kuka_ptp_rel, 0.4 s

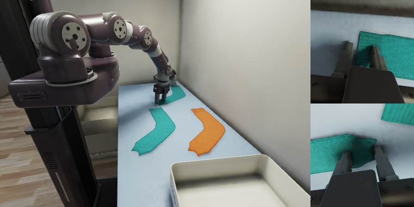R joints -53 85 5 47 15 41 99, 357 269 816, -9 15 -98, -83 -55 -1, 46. L joints 47 86 11 38 36 32 -75, 516 576 818, 43 0 -90, 1 -100 0, 35. Torso joints 802. Base. Camera 257 -622 1236, 7 90 -44, 100 -8 -2

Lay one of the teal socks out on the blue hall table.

R: PTP_REL {A1 0.39, A2 1.95, A3 -1.73, A4 -2.74, A5 -0.60, A6 2.55, A7 0.47}
R: GRIP(40.4)
L: PTP_REL {A1 -0.50, A2 -4.04, A3 2.53, A4 3.22, A5 1.37, A6 -1.50, A7 -1.09}
L: GRIP(12.1)
